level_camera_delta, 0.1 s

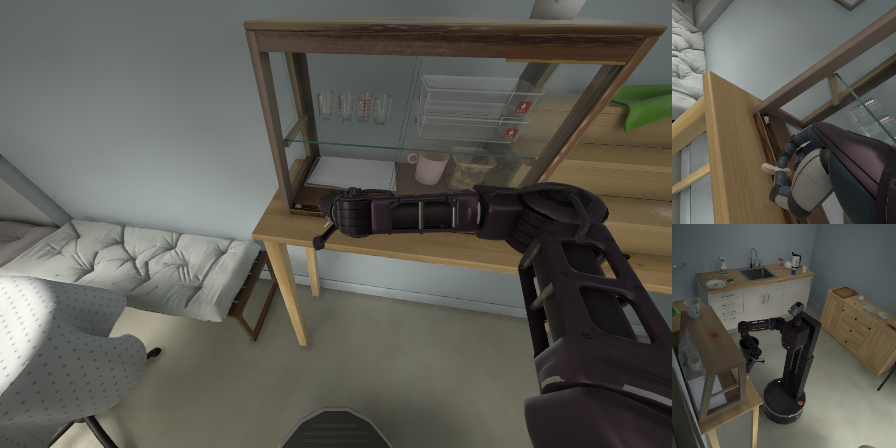R -13 393 409, 5 94 35, -49 -28 83, 0, tips 14 28 91, 18 40 91, 5 37 58, -8 34 51, -18 34 47. Base. Head 0 45. Camera 1452, 0 71 71, 100 0 0

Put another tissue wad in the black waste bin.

R497495492508485490500t501504499i500496498r500500500l500500501 B500500500
